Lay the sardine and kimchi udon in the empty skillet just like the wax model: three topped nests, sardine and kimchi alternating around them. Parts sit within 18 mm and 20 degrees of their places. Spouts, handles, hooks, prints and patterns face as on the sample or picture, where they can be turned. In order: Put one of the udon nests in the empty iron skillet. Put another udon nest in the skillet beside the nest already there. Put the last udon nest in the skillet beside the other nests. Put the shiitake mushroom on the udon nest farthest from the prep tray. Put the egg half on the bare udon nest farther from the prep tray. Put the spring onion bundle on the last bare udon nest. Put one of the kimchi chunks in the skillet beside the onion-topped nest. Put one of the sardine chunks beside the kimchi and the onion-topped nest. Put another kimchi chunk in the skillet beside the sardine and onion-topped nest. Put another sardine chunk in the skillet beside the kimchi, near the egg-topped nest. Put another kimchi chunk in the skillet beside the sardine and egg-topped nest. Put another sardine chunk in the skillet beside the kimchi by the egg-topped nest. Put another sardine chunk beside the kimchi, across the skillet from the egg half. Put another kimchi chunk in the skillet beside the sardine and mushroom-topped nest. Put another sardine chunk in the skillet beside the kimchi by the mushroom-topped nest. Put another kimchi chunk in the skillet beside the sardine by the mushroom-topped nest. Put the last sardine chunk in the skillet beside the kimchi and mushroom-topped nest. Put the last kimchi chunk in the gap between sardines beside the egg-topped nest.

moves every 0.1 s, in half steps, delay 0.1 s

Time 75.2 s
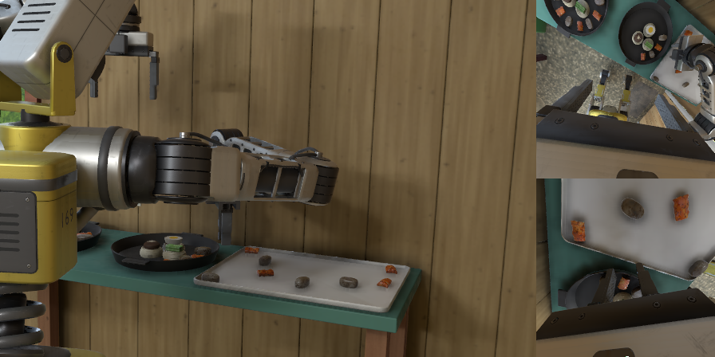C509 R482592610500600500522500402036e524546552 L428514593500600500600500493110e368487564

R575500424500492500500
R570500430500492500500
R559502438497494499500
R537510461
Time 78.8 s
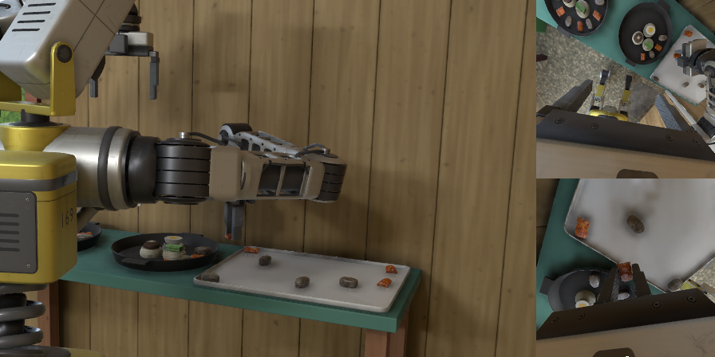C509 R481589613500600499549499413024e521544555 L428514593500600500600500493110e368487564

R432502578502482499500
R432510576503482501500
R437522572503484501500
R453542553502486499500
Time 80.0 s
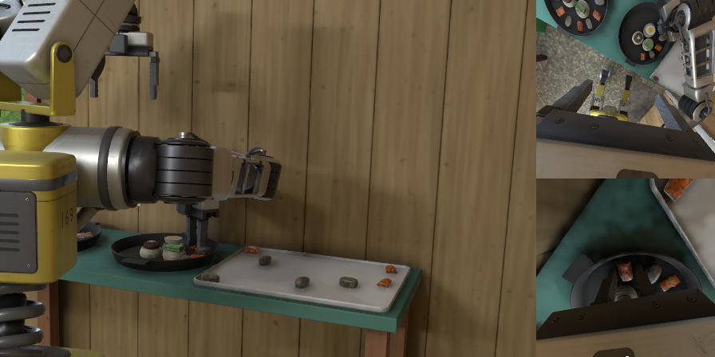C509 R462603633500600500564500423031e497548570 L428514593500600500600500493110e368487564

hold
hold
R500488500
R502472499500498500500
R511450494500494500500
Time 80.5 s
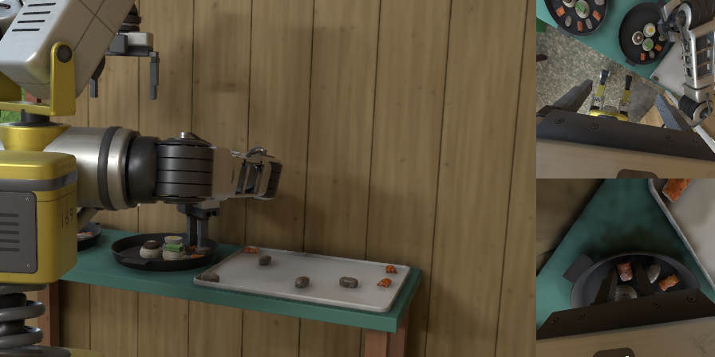C509 R462601633500600500564500423031e497548570 L428514593500600500600500493110e368487564

R524438485500490500503
R552446468500484500500
R577464453500478500500
R590484444498474501500
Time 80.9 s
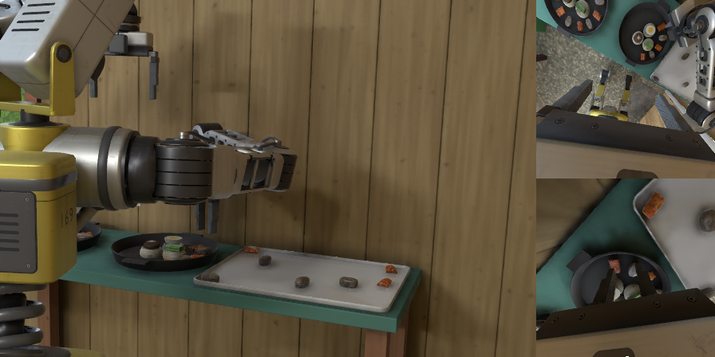C509 R470590628500600500571500429034e504543568 L428514593500600500600500493110e368487564

R592494443498474501500
R592500443500474500500
R592504443500474500500
R585510448498476501500
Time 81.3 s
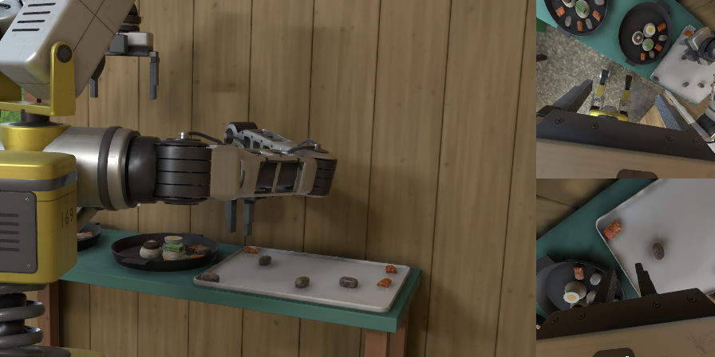C509 R490589616500600500583500444034e522543555 L428514593500600500600500493110e368487564

R572516457498480501500
R544526474
R517530489499496498500
R502524499
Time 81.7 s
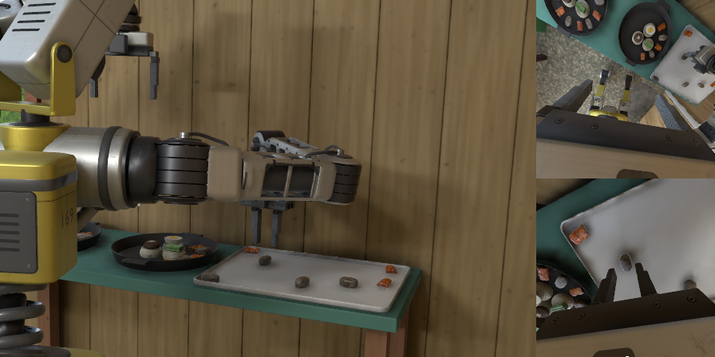C509 R503594609500600500589500455034e531544543 L428514593500600500600500493110e368487564

R498516501
hold
R500502500
hold
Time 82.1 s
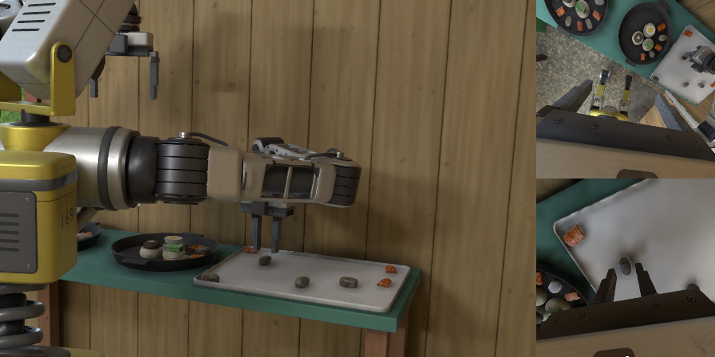C509 R503596609500600500589499455034e531545543 L428514593500600500600500493110e368487564

hold
R500510500
R500522500500500500497
R499528498
R499526498500500500497
R500520500
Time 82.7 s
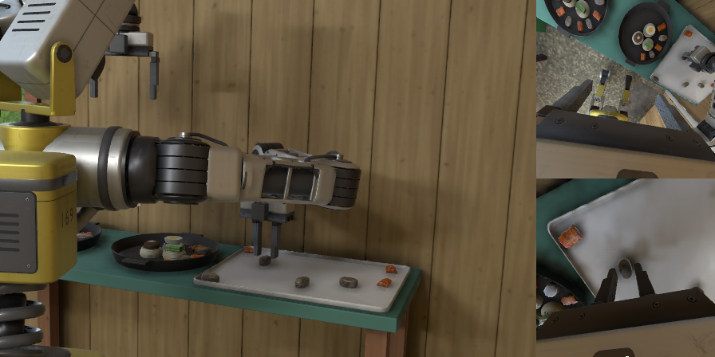C509 R503599609500600499589499455031e531546543 L428514593500600500600500493110e368487564

R501514502500500500497
hold
R500502500500500500497
hold
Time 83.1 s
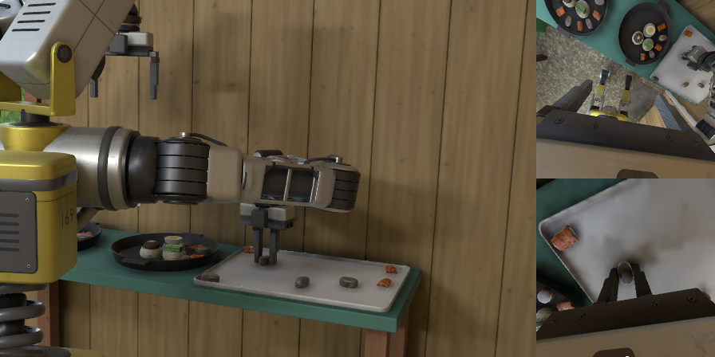C509 R503603609500600499589499455025e531547543 L428514593500600500600500493110e368487564

R500500500500500500497
hold
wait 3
R500488500
R498472501
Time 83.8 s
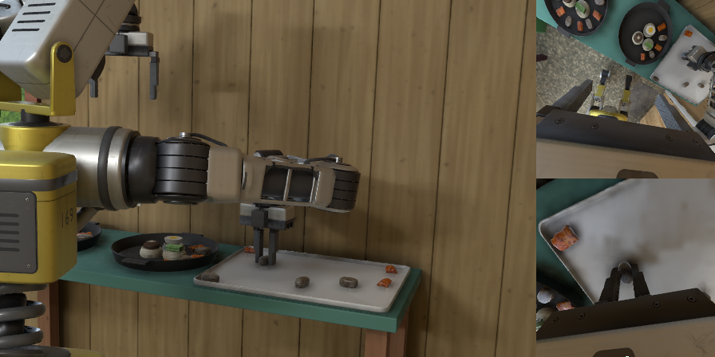C509 R503603609500600499589499455021e531547543 L428514593500600500600500493110e368487564

R486448509
R471436519500498500500
R443446537500496500500
R419468553500494500500
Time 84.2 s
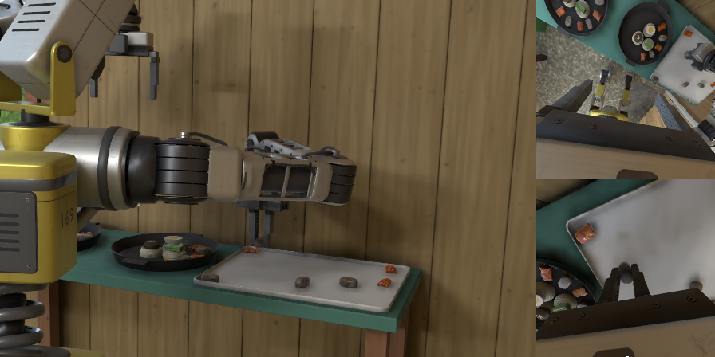C509 R498592612500600500590500456021e529544546 L428514593500600500600500493110e368487564

R407486559500494500500
R405496560500494500500
R405498562500494500500
R405502562500494500500
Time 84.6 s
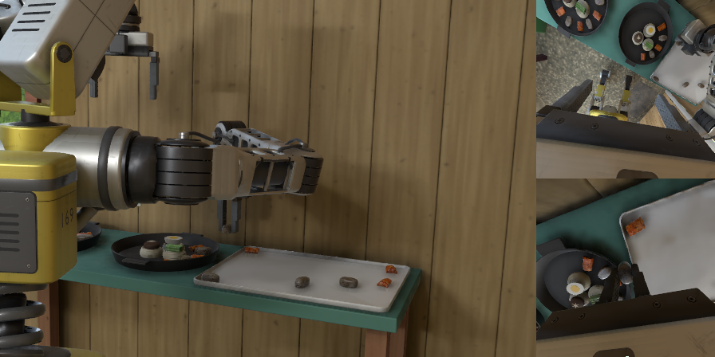C509 R476589626500600499592499460021e511543564 L428514593500600500600500493110e368487564

R405506562500494500500
R408512559503494501500
R424534549503494501500
R447556536
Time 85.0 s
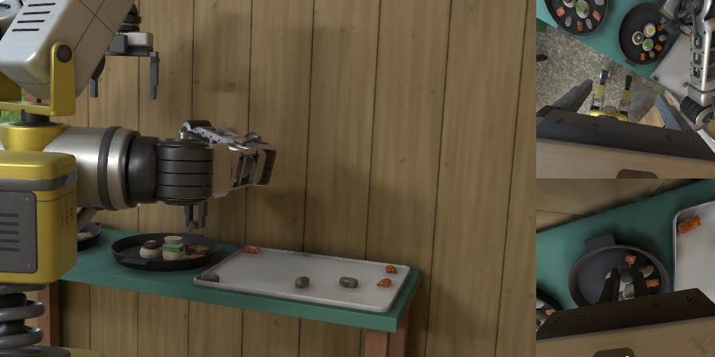C509 R459591637500600499593500464021e494542572 L428514593500600500600500493110e368487564

R473558520500498500500
R492544507
R501528502
R502518499502500499508
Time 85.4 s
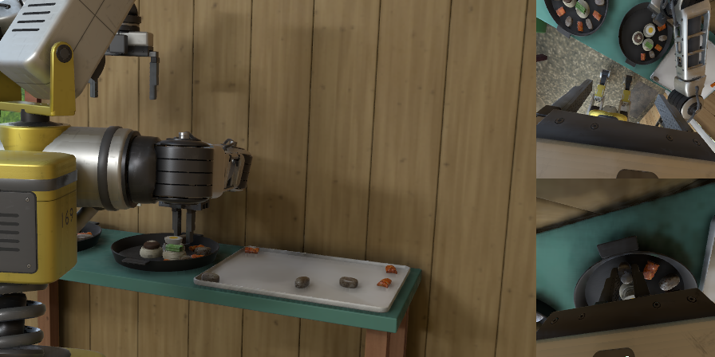C509 R454602640500600499594500465021e482546575 L428514593500600500600500493110e368487564

R500508500
hold
hold
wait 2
R500488500
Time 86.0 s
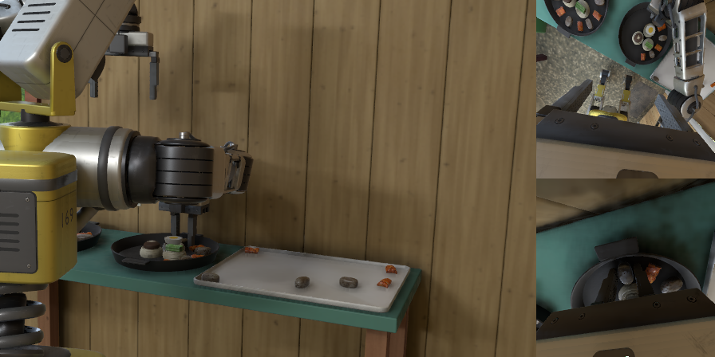C509 R454603640500600500594500465029e483546574 L428514593500600500600500493110e368487564

R502472499
R511450490
R523436475500502500504
R545446454500506500500
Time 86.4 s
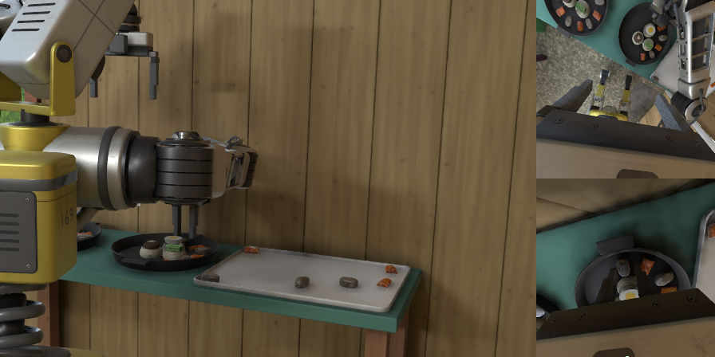C509 R456593638500600500594500465034e489543574 L428514593500600500600500493110e368487564

R564466435498506501500
R576486422498506501500
R576496417498508501500
R576502417498508501500
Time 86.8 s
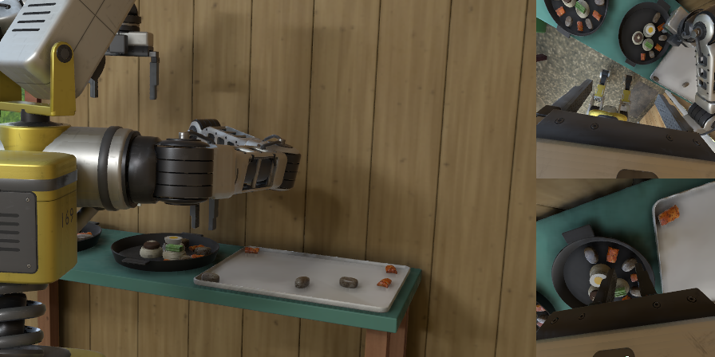C509 R469589625500600500592500461033e505542567 L428514593500600500600500493110e368487564

R577502419498506501500
R579502418498506501500
R579502418500508500500
R577502419500508500500
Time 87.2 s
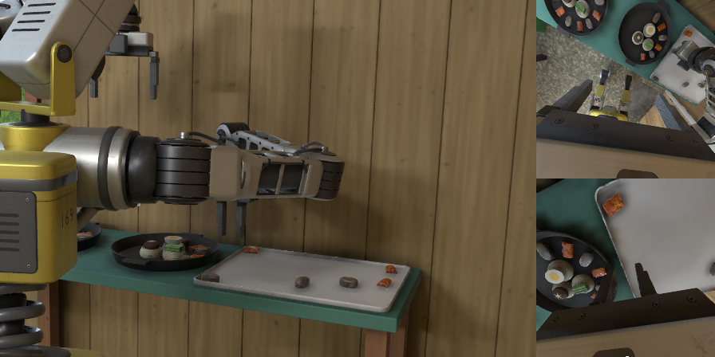C509 R485589608500600500590500456033e525544552 L428514593500600500600500493110e368487564

R577502419498506501500
R577502419498506501500
R577502419498506501500
R577500419497508499500
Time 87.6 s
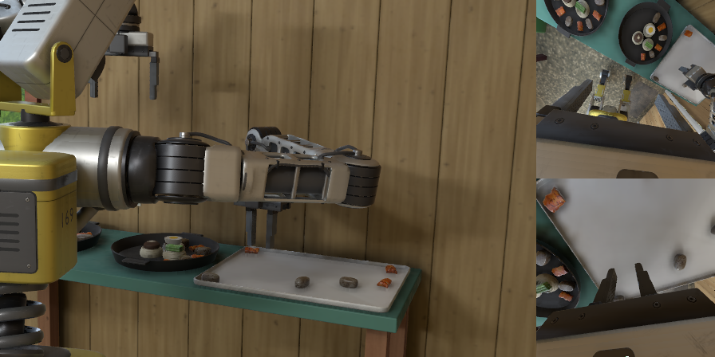C509 R502589590500600500587501452033e538543532 L428514593500600500600500493110e368487564

R576502422497508499500
R570508428500506500500
R561516438500504500500
R537524461
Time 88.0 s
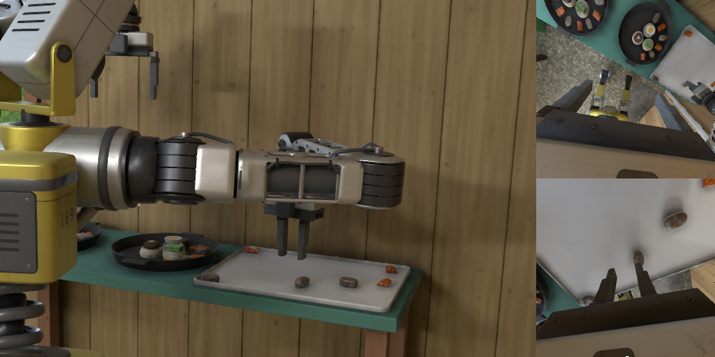C509 R519590573500600500585500447033e544538505 L428514593500600500600500493110e368487564

R515530484498502501500
R503526497
R500516500
hold
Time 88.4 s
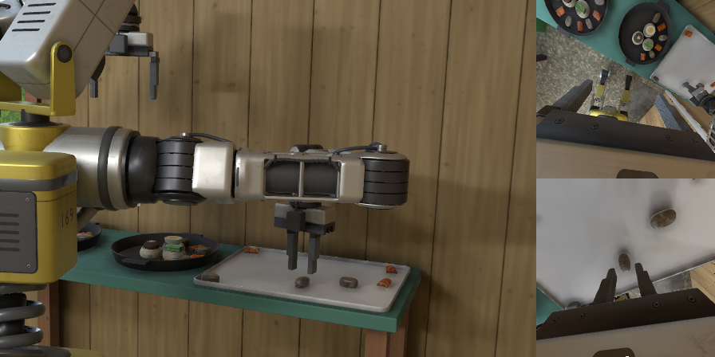C509 R521595571500600499584500446033e544537503 L428514593500600500600500493110e368487564

R501502502
hold
hold
R499510498500506500500
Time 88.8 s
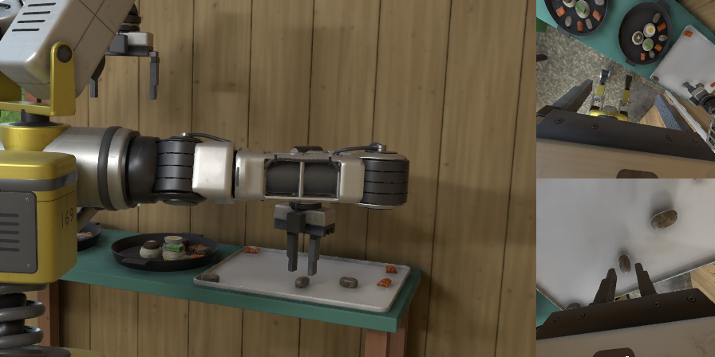C509 R521596571500600500584500446033e544538503 L428514593500600500600500493110e368487564

R499522498500512500497
R500528500500510500500
R498526501500506500497
R498520501
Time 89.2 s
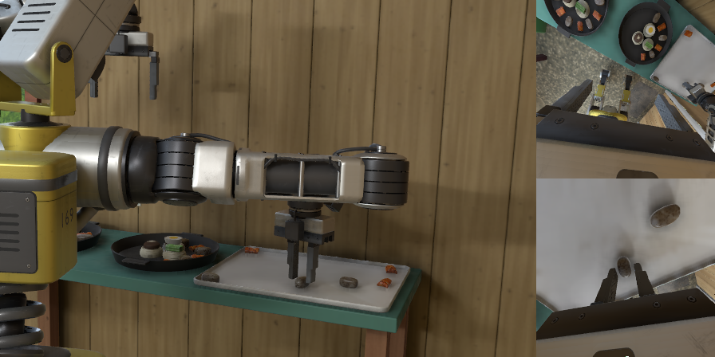C509 R521600571500600499581500441027e544538503 L428514593500600500600500493110e368487564

R500514500500502500497
hold
R500502500500500500497
hold
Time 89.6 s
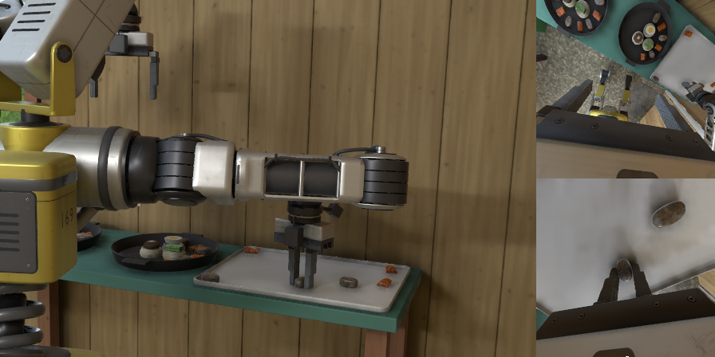C509 R521603571500600499580500440022e544538504 L428514593500600500600500493110e368487564

R500500500500500500497
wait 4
R500488500
R496474501
R477456508500498500500
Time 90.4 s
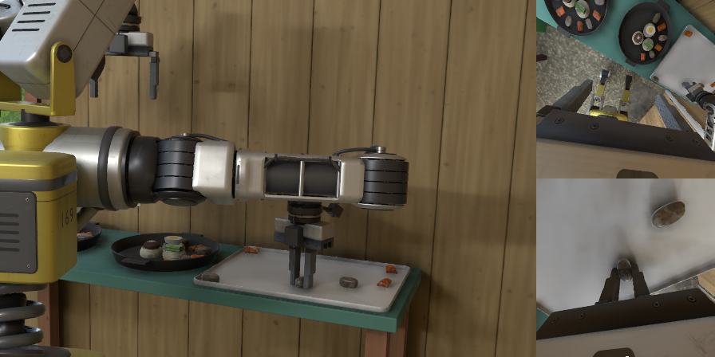C509 R521602571500600499580500440021e544538504 L428514593500600500600500493110e368487564

R453450517500494500500
R425462527500492500500
R404482535500490500500e492512577
R395494538500490500500e482516592
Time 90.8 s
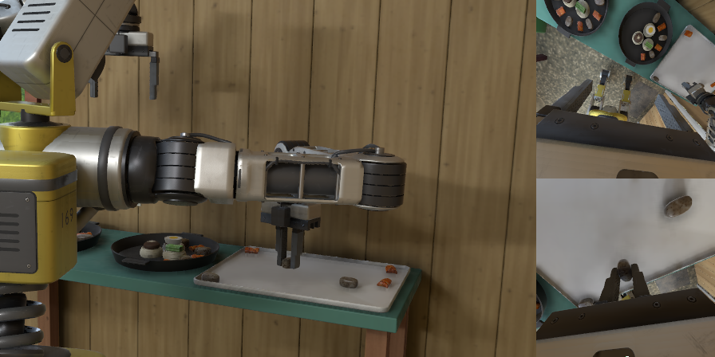C509 R511593574500600500582500443021e544540510 L428514593500600500600500493110e368487564

R395498538500490500500
R394502536500490500500
R395500538500490500500
R393500539500488500500
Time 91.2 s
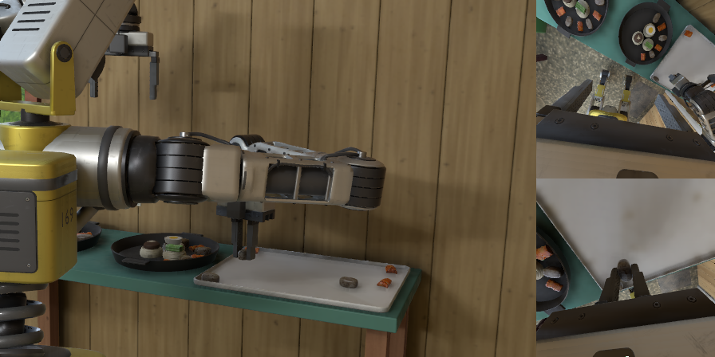C509 R489592582500600500586500449021e538543530 L428514593500600500600500493110e368487564

R393500539500488500500
R394500536501490502500
R394500536501490502500e425500582
R394502536500490500500
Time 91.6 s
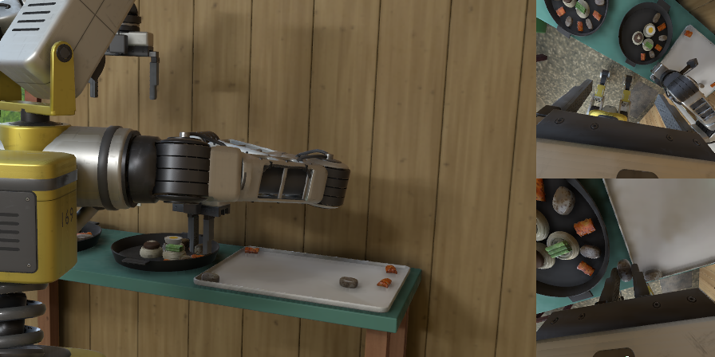C509 R463592591500600499590500457021e521547555 L428514593500600500600500493110e368487564

R397506537502490499500
R408522533503490501500
R425536527501492502500
R457542516
